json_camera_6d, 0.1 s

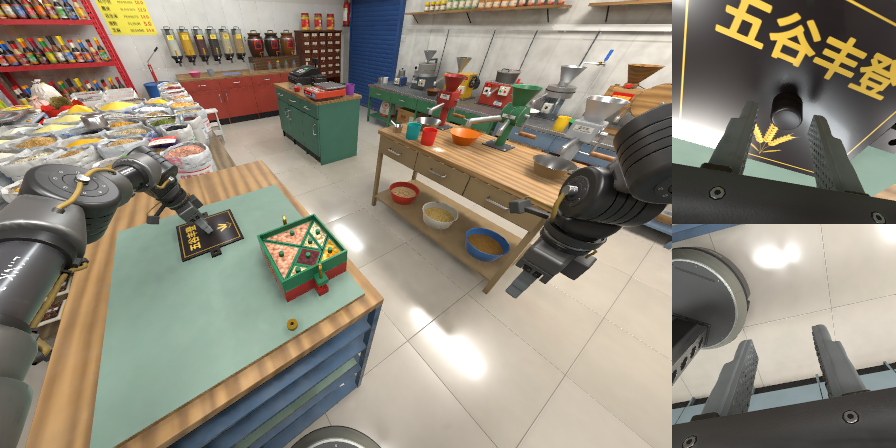R 366 118 441, 0 75 67, 84 -36 40, 46. L -454 7 778, 20 60 78, -68 -48 55, 42. Base. Camera 571, 0 -75 -66
{"right": {"position": [0.366, 0.118, 0.441], "rotation": [-0.542, -0.559, 0.627, 0.840, -0.362, 0.404], "gripper": 0.046}, "left": {"position": [-0.454, 0.007, 0.778], "rotation": [-0.701, 0.640, -0.314, -0.685, -0.481, 0.547], "gripper": 0.042}, "base": [0.000, 0.000, 0.000]}

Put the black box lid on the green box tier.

{"right": {"position": [0.366, 0.118, 0.441], "rotation": [-0.542, -0.559, 0.627, 0.840, -0.362, 0.403], "gripper": 0.046}, "left": {"position": [-0.454, 0.013, 0.786], "rotation": [-0.701, 0.641, -0.313, -0.684, -0.482, 0.547], "gripper": 0.042}, "base": [0.000, 0.000, 0.000]}
